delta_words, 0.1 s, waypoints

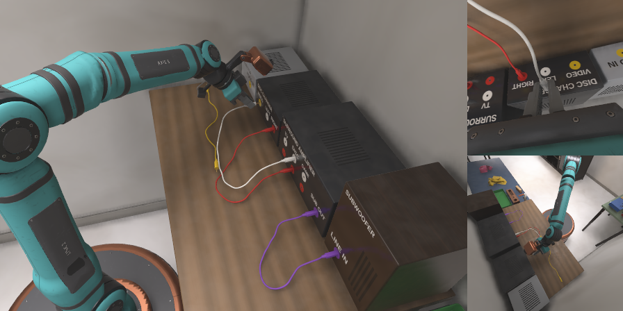R 48 678 878, 61 78 16, -26 0 97, 12. Camera 1580, 0 72 69, 100 0 0

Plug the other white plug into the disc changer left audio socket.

R right 5 down 50 close 12
